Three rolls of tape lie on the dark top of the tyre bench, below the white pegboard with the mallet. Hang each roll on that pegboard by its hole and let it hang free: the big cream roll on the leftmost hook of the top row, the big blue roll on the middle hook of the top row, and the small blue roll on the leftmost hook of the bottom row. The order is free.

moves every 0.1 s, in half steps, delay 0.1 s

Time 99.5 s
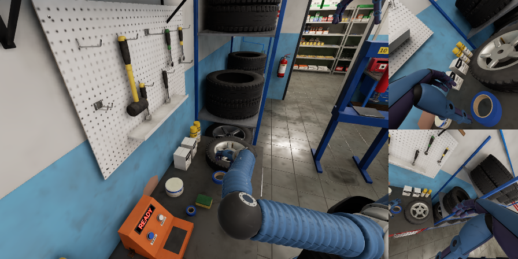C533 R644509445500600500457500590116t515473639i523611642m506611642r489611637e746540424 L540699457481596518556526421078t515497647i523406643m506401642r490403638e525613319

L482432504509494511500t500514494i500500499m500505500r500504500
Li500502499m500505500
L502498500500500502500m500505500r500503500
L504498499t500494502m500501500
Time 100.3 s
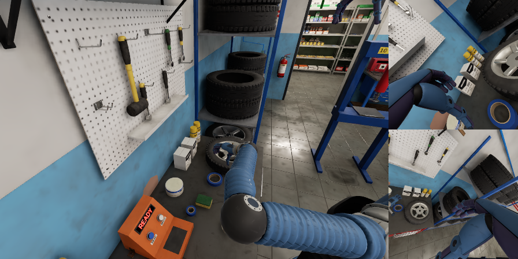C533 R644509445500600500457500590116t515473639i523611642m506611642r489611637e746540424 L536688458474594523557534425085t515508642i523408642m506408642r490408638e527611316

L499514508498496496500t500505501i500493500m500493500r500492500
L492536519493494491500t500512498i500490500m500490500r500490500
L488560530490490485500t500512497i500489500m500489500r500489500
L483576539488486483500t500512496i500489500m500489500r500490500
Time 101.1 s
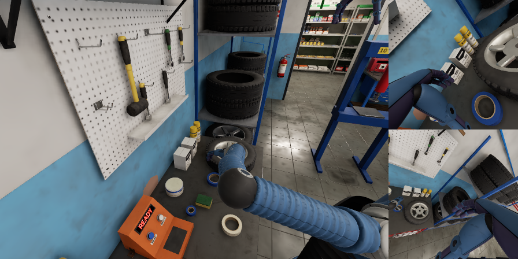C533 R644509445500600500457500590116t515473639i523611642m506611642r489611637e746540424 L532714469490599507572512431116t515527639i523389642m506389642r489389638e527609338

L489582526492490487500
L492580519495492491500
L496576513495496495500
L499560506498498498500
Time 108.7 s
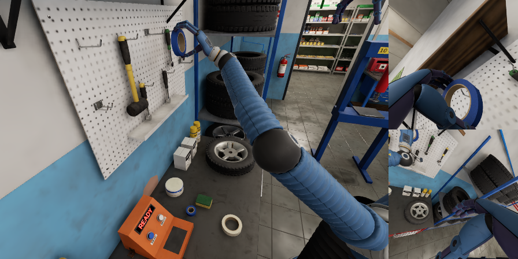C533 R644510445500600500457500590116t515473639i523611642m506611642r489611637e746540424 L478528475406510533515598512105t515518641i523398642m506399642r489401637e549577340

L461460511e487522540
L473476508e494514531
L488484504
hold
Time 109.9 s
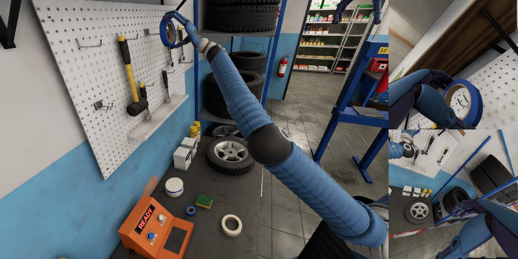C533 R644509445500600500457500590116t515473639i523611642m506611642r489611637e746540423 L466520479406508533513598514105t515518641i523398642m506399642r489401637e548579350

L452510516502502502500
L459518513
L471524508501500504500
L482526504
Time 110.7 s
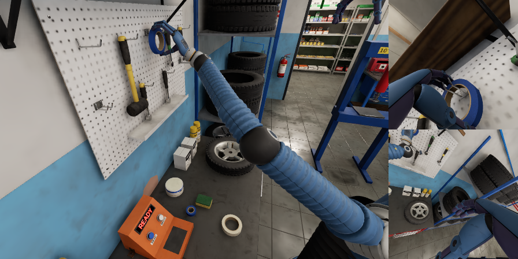C533 R644509445500600500457500590116t515473639i523611642m506611642r489611637e746540423 L453530484406505534510598515105t515518641i523398642m506399642r489401637e545585357

hold
hold
hold
hold
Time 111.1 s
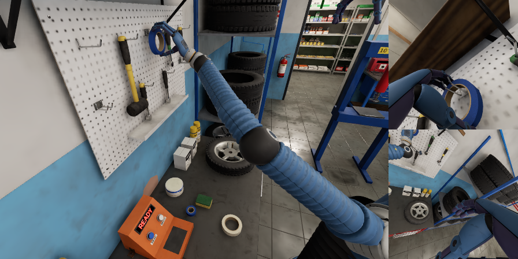C533 R644509445500600500457500590116t515473639i523611642m506611642r489611637e746540423 L453530484406504534510598515105t515518641i523398642m506399642r489401637e545586357

hold
L508494497
hold
hold
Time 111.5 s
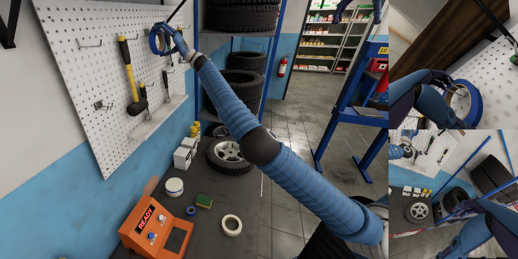C533 R644509445500600500457500590116t515473639i523611642m506611642r489611637e746540423 L453530484406504534510598515105t515518641i523398642m506399642r489401637e545586357

hold
Lt500493502i500505501m500503500r500501500
L508496499t500499500i500500501m500500501r500500501
Lt500501500i500499500m500499500r500499500
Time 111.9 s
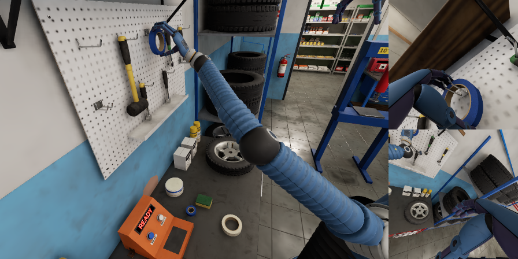C533 R644509445500600500457500590116t515473639i523611642m506611642r489611637e746540423 L453530484406505534510598515106t515519641i523398642m506398642r489401637e545586357

L508494497r500499500
L508494497t500501500i500500499m500499499
L512496496t500501500i500499500m500499500r500499500
L521496493t500504499i500495500m500495500r500495500
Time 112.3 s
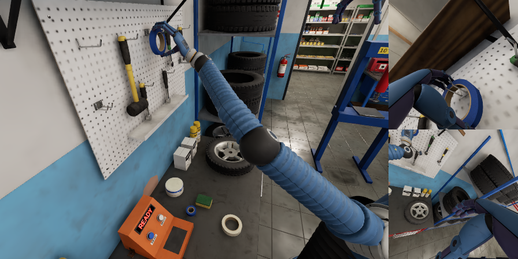C533 R644509445500600500457500590116t515473639i523611642m506611642r489611637e746540423 L454530483406505534510598515109t515521641i523396642m506397642r489399638e545585356

L535494487t501507498i500492500m500493500r500489500
L557496476i500495500m500494500
L576506466498500498500t500502499
L570536461493502491500
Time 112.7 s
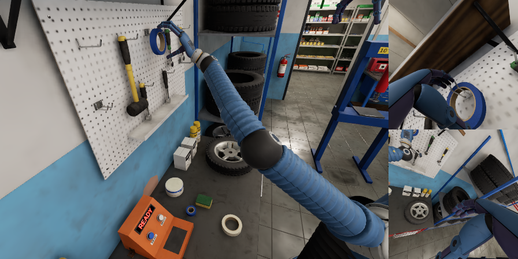C533 R644509445500600500457500590116t515473639i523611642m506611642r489611637e746540423 L462530480406504534510598515116t516527639i523389642m506390642r489389638e544584351

L549566459490504485500
L527588460488506481500
L515596462487506477500
L510600464485506478500
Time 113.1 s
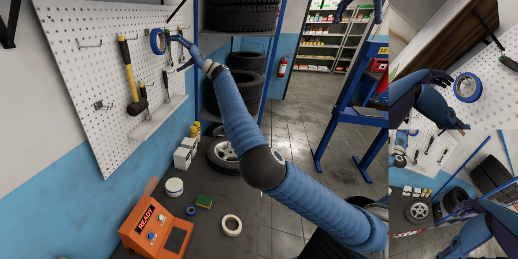C533 R644509444500600500457500590116t515473639i523611642m506611642r489611637e746540423 L472546472408517536521598507116t515527639i523389642m506389642r489388638e540587336

L513596464485506478500
L515596464487506477500
L515594462487506479500
L513594462485506480500
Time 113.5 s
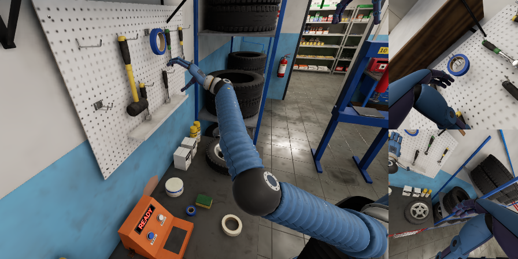C533 R644509445500600500457500590116t515473639i523611642m506611642r489611637e746540424 L474569465414534538536593497116t515527639i523389642m506389642r489388638e535595323

L511596464485506478500
L511596464487504477500
L511598464487504477500
L511596464485506478500
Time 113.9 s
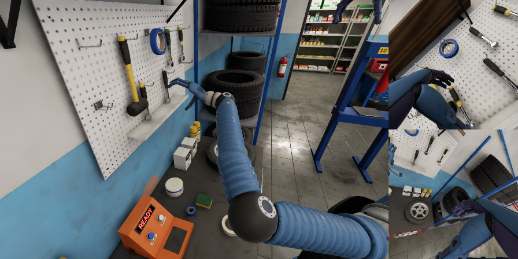C533 R644509445500600500457500590116t515473639i523611642m506611642r489611637e746540424 L476591457422551537549586486116t515527639i523389642m506389642r489388638e530604313

L511594464485506480500
L511594464485506480500
L511598464485506478500
L511596464487506477500
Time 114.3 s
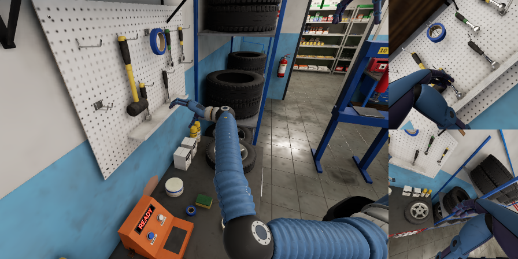C533 R644509445500600500457500590116t515473639i523611642m506611642r489611637e746540424 L478614449432566534561575475116t515527639i523389642m506389642r489388638e527614304

L511596464487506479500
L510596466485506480500
L510598466485506478500
L510598464487504477500e490566471
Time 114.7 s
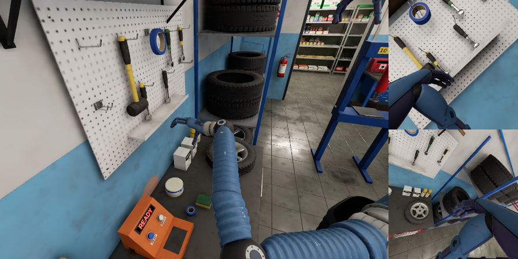C533 R644509445500600500457500590116t515473639i523611642m506611642r489611637e746540424 L480636442445578529570562466116t515527639i523389642m506389642r489388638e525626296

L511596464487504479500
L510598464485506480500
L510596466485506480500
L510598466487506477500
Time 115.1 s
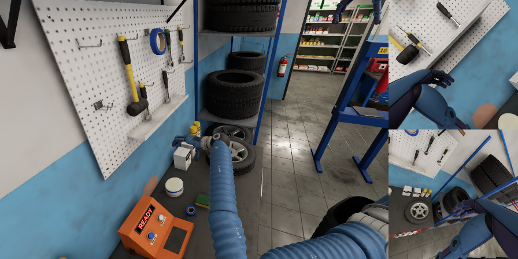C533 R644509445500600500457500590116t515473639i523611642m506611642r489611637e746540424 L482659434459588523577547457116t515527639i523389642m506389642r489388638e523639290

L510598466487506477500
L510600464487506479500
L510598464487506479500
L510598466485506480500
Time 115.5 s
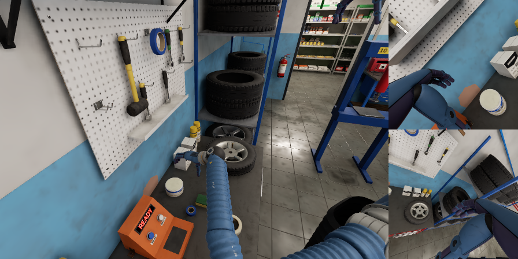C533 R644509445500600500457500590116t515473639i523611642m506611642r489611637e746540424 L485681427474595516581530450116t515527639i523389642m506389642r489388638e523651284

L510598466485506480500
L510600466487506479500
L508600467487504479500
L508596469488504481500
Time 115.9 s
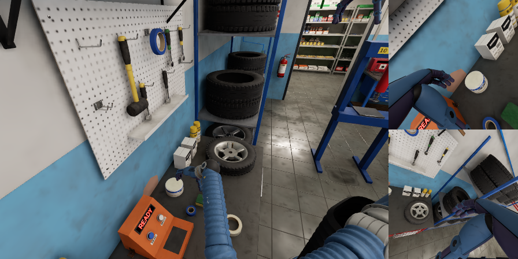C533 R644509445500600500457500590116t515473639i523611642m506611642r489611637e746540424 L487704419489599507582513444116t515527639i523389642m506389642r489388638e524663280

L509594473488504483500e504522487
L509594477490504485500e503510494
L507590479492504487500
L504586483495502491500
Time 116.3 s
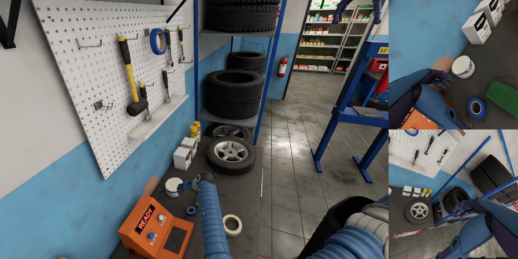C533 R644509445500600500457500590116t515473639i523611642m506611642r489611637e746540424 L489725414502600499581498441116t515527639i523389642m506389642r489388638e525668278

L505578489497502494500
L503558494
L503536496498500498500
L504514498
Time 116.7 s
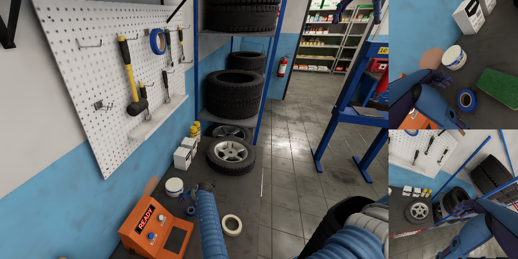C533 R644509445500600500457500590116t515473639i523611642m506611642r489611637e746540424 L489741411506600496580493440116t515527639i523389642m506389642r489388638e525669278

hold
L502496500
hold
hold
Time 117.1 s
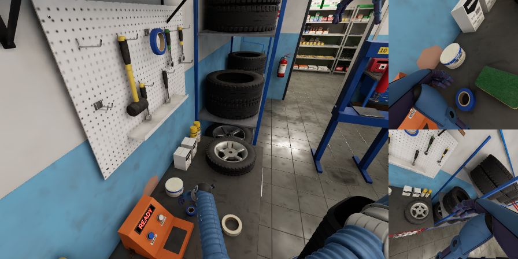C533 R644509445500600500457500590116t515473639i523611642m506611642r489611637e746540424 L489742411506600496580493441116t515527639i523389642m506389642r489388638e525667279

hold
hold
hold
L504494499
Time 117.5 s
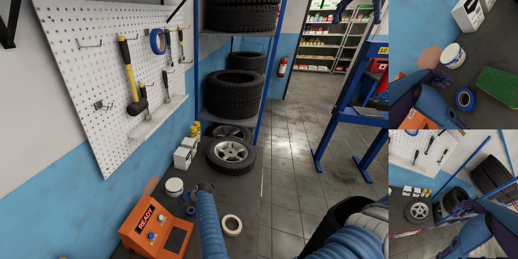C533 R644509445500600500457500590116t515473639i523611642m506611642r489611637e746540424 L489742411506600496580492441116t515527639i523389642m506389642r489388638e525667279

Lt500496502i500501500r500501500
L502502500t500488503i500505500m500504500r500504500
L502514500502500502500i500508500m500507500r500508500
L502524498i500510500m500510500r500510500
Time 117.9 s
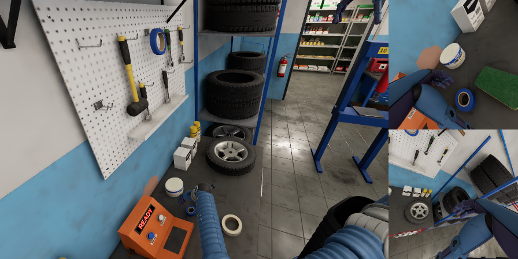C533 R644509445500600500457500590116t515473639i523611642m506611642r489611637e746540424 L489743412506600496580493441111t515519641i523393642m506392642r489391638e525666279

L502532498t500497500i500505500m500510500r500510500
L502532500i500505500m500505500r500504500
L504528499t500501500i500501500m500499500r500503500e494482515
L504516498t500496501i500504501m500501500e497492508
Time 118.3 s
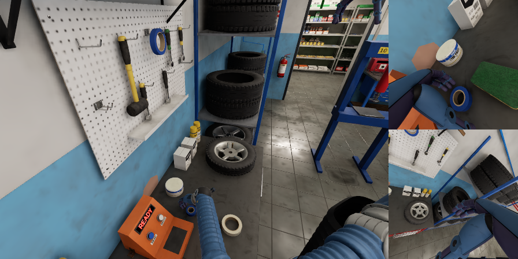C533 R644509445500600500457500590116t515473639i523611642m506611642r489611637e746540424 L489751412506600496580493441097t515514642i523401642m506402642r489401638e524664281

Lt500499500i500502500m500502500e499498504
Lt500497501i500503500m500502500
Lt500492501i500505500m500503500
Lt500503499i500500499m500500499
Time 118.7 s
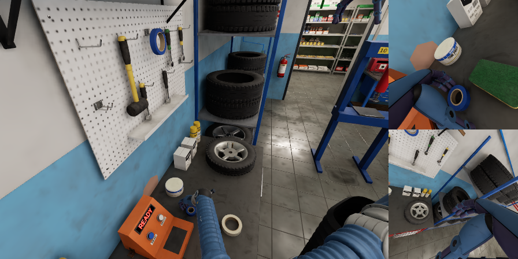C533 R644509445500600500457500590116t515473639i523611642m506611642r489611637e746540424 L489752412505600497580494441093t515511642i523404642m506403642r489402638e524663281

Lt500503499i500499500m500501500r500501500
Lt500506499i500497500
L500496500
hold
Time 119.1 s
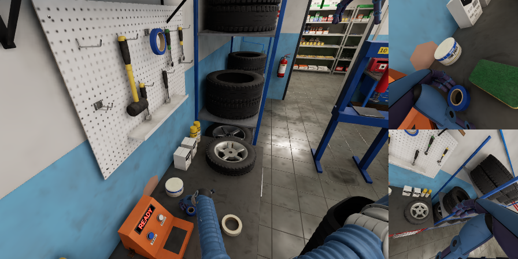C533 R644509445500600500457500590116t515473639i523611642m506611642r489611637e746540424 L489752412505600497580494441095t515514642i523404642m506404642r489403638e524663281

hold
hold
Lt500499500i500503500m500504500
Lt500498501i500507500m500507499
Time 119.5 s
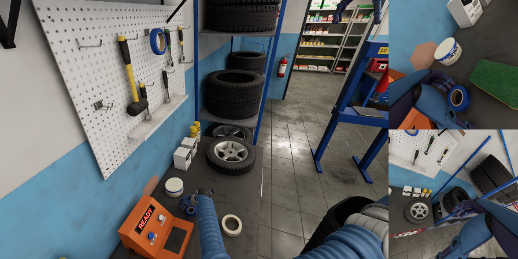C533 R644509445500600500457500590116t515473639i523611642m506611642r489611637e746540424 L489752412505600497580494441095t515514642i523404642m506404642r489403638e524663282

Li500507500m500507499
Lt500498501i500507500m500506500
Lt500495502i500507500m500505501
Lt501488503m500505501
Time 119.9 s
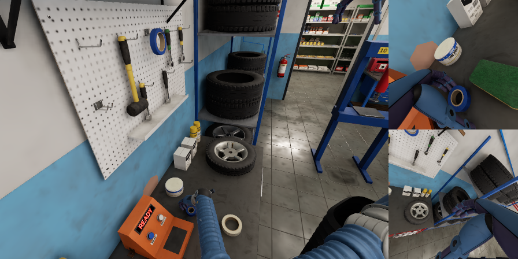C533 R644509445500600500457500590116t515473639i523611642m506611642r489611637e746540424 L489752412505600497580494441084t515512643i523413642m506413642r489403638e524663282

Lt501488503
Lt502483503
Lt502483503
Lt502483502
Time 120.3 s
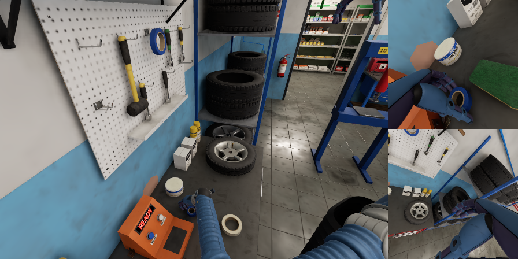C533 R644509445500600500457500590116t515473639i523611642m506611642r489611637e746540424 L489752412505600497580494441063t517495647i523416642m506417642r489403638e524663282

Lt502483501
Lt502483500i500502500m500502499
L502494498t502483500i500505500m501504499
L502482498i500507500m501507499
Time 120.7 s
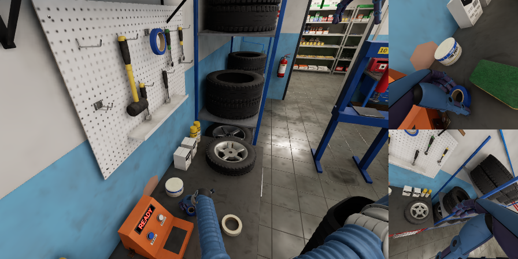C533 R644509445500600500457500590116t515473639i523611642m506611642r489611637e746540424 L489752412505600497580494441056t519484648i523413642m506413643r489403638e524663282

L502466498m501507499
L502436498i499507500m500507499
L499410496500498502500e507528479
L495394493503496506500e511532476
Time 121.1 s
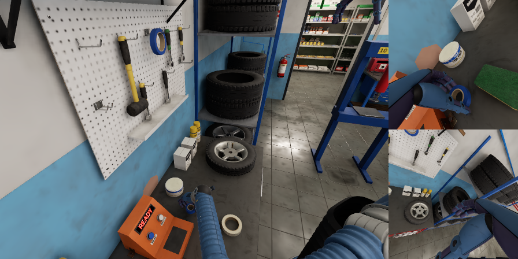C533 R644509445500600500457500590116t515473639i523611642m506611642r489611637e746540424 L488743411505600497580494441056t520484648i524412643m507413643r489403638e525667279

L489390489505494507500
L480388486507492509500
L476388485507490511500
L476390483507490511500
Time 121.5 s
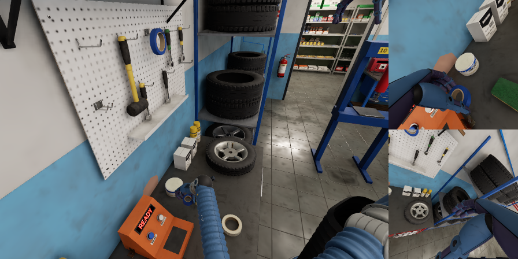C533 R644509445500600500457500590116t515473639i523611642m506611642r489611637e746540424 L484720409499600502583501445056t520484648i523412643m506413643r489403638e527675274

L475390481510490513500
L473390481510488513500e503506494
L473390481510488513500e500492498
L473390481508488513500
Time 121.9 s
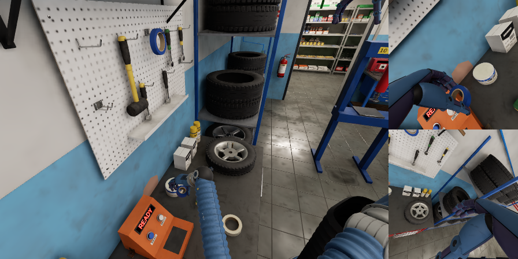C533 R644509445500600500457500590116t515473639i523611642m506611642r489611637e746540424 L478698406490599508587513452056t520484648i523412643m506413643r489403638e529679273

L475390481510488513500
L476390483510490513500
L474390483510490515500
L474390483510488515500
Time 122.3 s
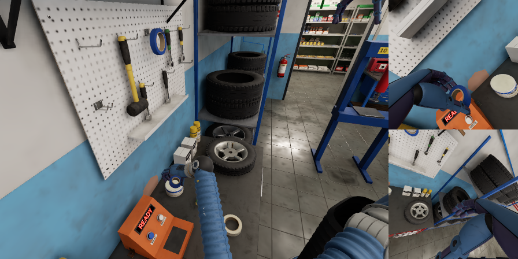C533 R644509445500600500457500590116t515473639i523611642m506611642r489611637e746540424 L471675403480597514589524461056t520484648i523412643m506413643r489403638e528677274

L475390481510488513500
L475390481510488513500
L476390483510488513500
L476390483508488513500
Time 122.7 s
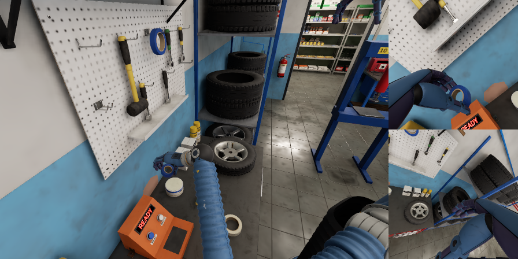C533 R644509445500600500457500590116t515473639i523611642m506611642r489611637e746540424 L464652399470593519589535471056t520484648i523412643m506413643r489403638e526671276

L475390481508490515500
L475392481510490515500
L473392481510488513500
L474390483510488513500
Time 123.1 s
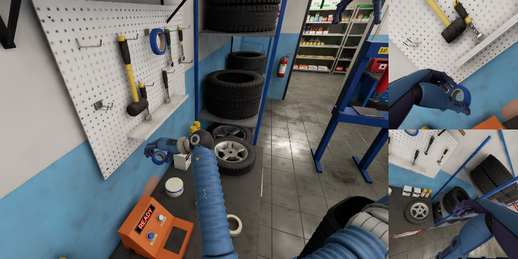C533 R644509445500600500457500590116t515473639i523611642m506611642r489611637e746540424 L458630396460589523587545481056t520484648i523412643m506413643r489403638e525661278

L476390483510488515500
L476392483510488515500
L476392483510488515500e500454514
L476390483510490513500
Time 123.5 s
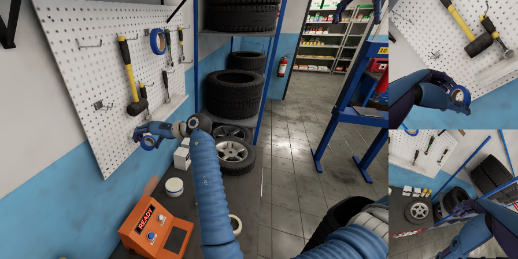C533 R644509445500600500457500590116t515473639i523611642m506611642r489611637e746540424 L451607392449583525584554492056t520484648i523412643m506413643r489403638e525649280

L476392483510490513500
L475390481512488515500
L474394483510488515500
L468400490508490513500
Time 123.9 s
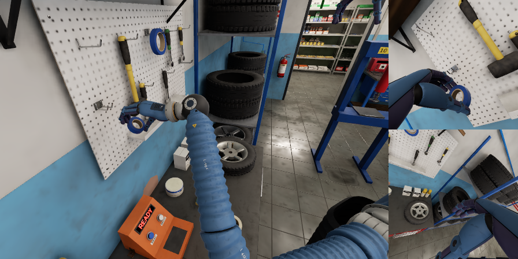C533 R644509445500600500457500590116t515473639i523611642m506611642r489611637e746540424 L444584389440576526579561503056t520484648i523412643m506413643r489403638e526637284

L461410497507492509500
L452424506505494507500e504446534
L449438513
L459458513502498504500
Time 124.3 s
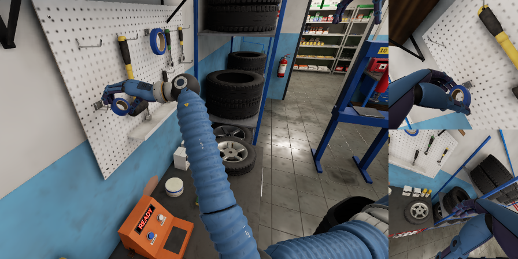C533 R644509445500600500457500590116t515473639i523611642m506611642r489611637e746540424 L434567389435571526575565509056t520484648i523412643m506413643r489403638e528623289

L473472508
L488486502
hold
hold
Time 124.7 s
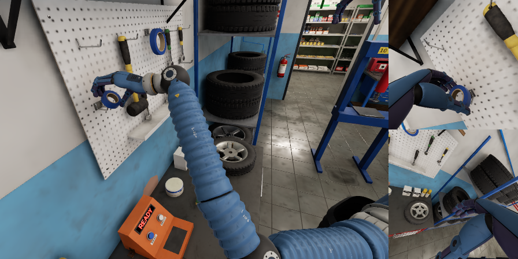C533 R644509445500600500457500590116t515473639i523611642m506611642r489611637e746540424 L428563391434571526575566510056t520484648i523412643m506413643r489403638e529616294

hold
hold
hold
L506494499
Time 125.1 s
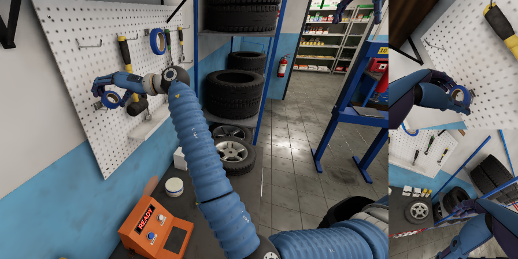C533 R644509445500600500457500590116t515473639i523611642m506611642r489611637e747540424 L428563391434570526574566510056t520484648i523412643m506413643r489403638e529616294

hold
hold
hold
L508498497500502500500
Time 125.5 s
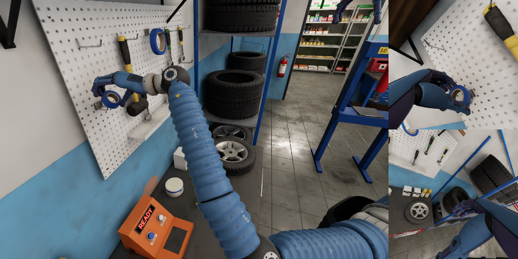C533 R644509445500600500457500590116t515473639i523611642m506611642r489611637e747540424 L428562391434570526574566510056t520484648i523412643m506413643r489403638e529616294

L510500497500502502500
L510500497502502502500
L508500499
L502502500
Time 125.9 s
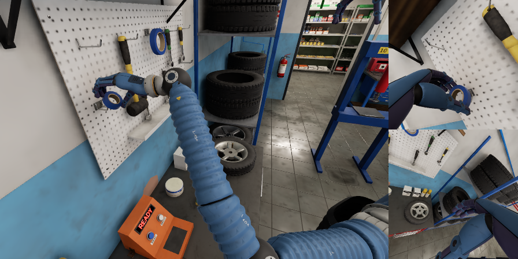C533 R644509445500600500457500590116t515473639i523611642m506611642r489611637e746540424 L429563391434570528574566510056t520484648i523412643m506413643r489403638e528618293

L496506501
L492508503
L492508503
L492508503
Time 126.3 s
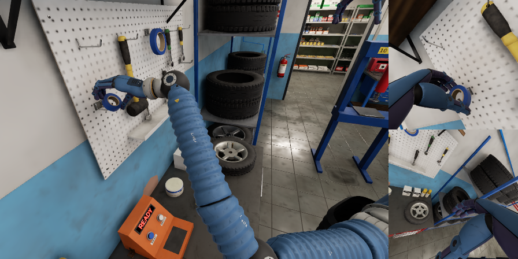C533 R644509445500600500457500590116t515473639i523611642m506611642r489611637e747540424 L427566392434570528574566510056t520484648i523412643m506413643r489403638e528619293

L494508501
L494508501
L496508501
L496508502502502504500
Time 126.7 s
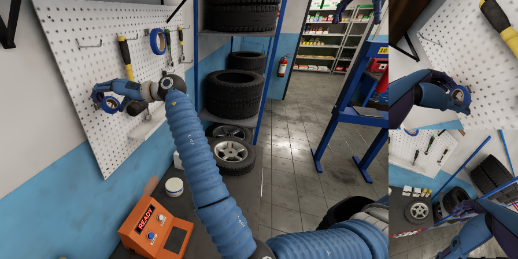C533 R644509445500600500457500590116t515473639i523611642m506611642r489611637e746540424 L425568392434570528574566510056t520484648i523412643m506413643r489403638e528620293

L498508502503502508500
L498510500504500512500
L498508500506500515500
L498510500507500519500
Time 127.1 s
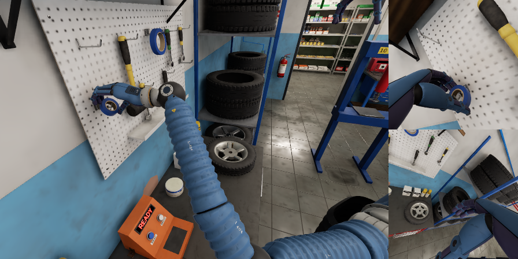C533 R644509445500600500457500590116t515473639i523611642m506611642r489611637e746540424 L423571393430565530570571511056t520484648i523412643m506413643r489403638e527623292

L500508500509500525500
L498510500512500531500
L498510502512500533500
L496510502513500535500
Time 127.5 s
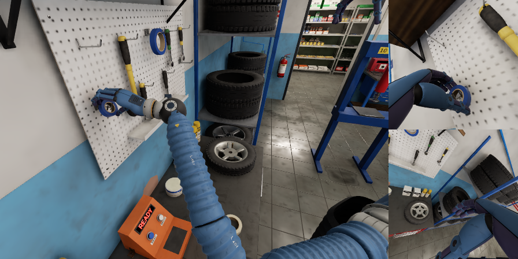C533 R644509445500600500457500590116t515473639i523611642m506611642r489611637e747540424 L421573394419548533555582516056t520484648i523412643m506413643r489403638e525633288

L492510503513500537500
L490514503513500535500
L493514505510500533500
L494514503510500527500
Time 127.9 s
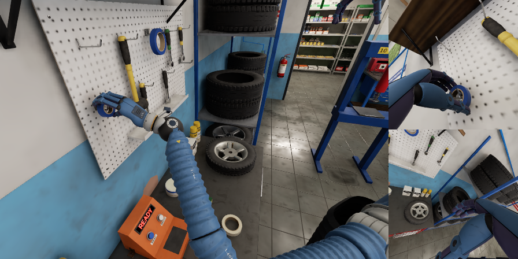C533 R644509445500600500457500590116t515473639i523611642m506611642r489611637e747540424 L419575395410523536533591524056t520484648i523412643m506413643r489403638e524643285

L498512500507500519500
L502506500504502512500
hold
hold
